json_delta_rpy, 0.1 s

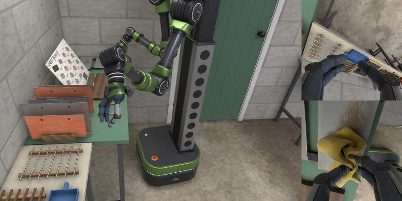R 321 -388 853, 10 2 -99, -98 -15 -10, 0, tips 0 -5 144, 12 8 145, -12 8 146. L 505 593 1057, 31 24 -92, -40 91 10, 24, tips 0 21 146, 12 -20 146, -12 -20 146. Base. Camera 536 1246 1583, -24 -80 -56, -97 25 5

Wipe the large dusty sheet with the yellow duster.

{"right": {"position": {"x": 0.1, "y": 0.2, "z": -4.9}}}
